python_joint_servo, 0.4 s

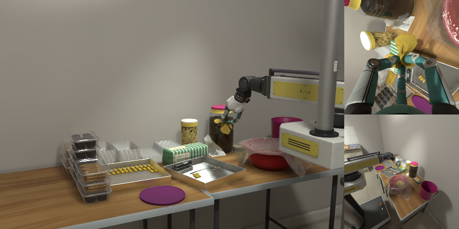R joints -10 7 4 0 -53 -160, 639 105 234, 59 11 -80, -80 21 -56, 13, tips 0 -13 146, 14 9 145, -12 7 145. Torso joints 671. Camera -907 1099 614, 90 -40 -19, -41 -91 -1
arm.servo_j([-0.175, 0.007, 0.004, 0.004, -0.928, -2.795])
arm.gripper.move(0.013)
arm.move_thumb(0.000, -0.013, 0.146)
arm.move_index(0.014, 0.009, 0.145)
arm.move_middle(-0.012, 0.007, 0.145)
torso.move(0.671)

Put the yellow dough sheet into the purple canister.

arm.servo_j([-0.010, 0.007, 0.004, -0.002, -0.823, -2.755])
arm.gripper.move(0.010)
arm.move_thumb(0.000, -0.012, 0.145)
arm.move_index(0.013, 0.008, 0.145)
arm.move_middle(-0.011, 0.006, 0.144)
